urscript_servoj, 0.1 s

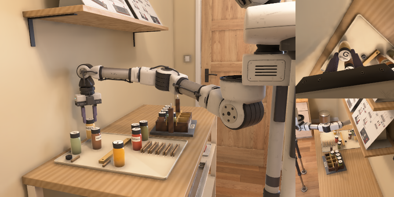R joints 39 102 -92 53 -78 96 -123, 891 -134 116, -1 1 -100, -67 -74 0, 38. Torso joints 624. Base. Camera 249 817 422, 34 -92 -19, -94 -34 -4
servoj([0.6739, 1.7842, -1.6135, 0.9242, -1.3676, 1.6688, -2.1553])
rq_move(168)
set_torso([0.624])
set_base([0.000, 0.000, 0.0000])

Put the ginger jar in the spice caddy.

servoj([0.7424, 1.8296, -1.5826, 0.9842, -1.3417, 1.7071, -2.1551])
rq_move(191)
set_base([0.000, 0.000, 0.0002])
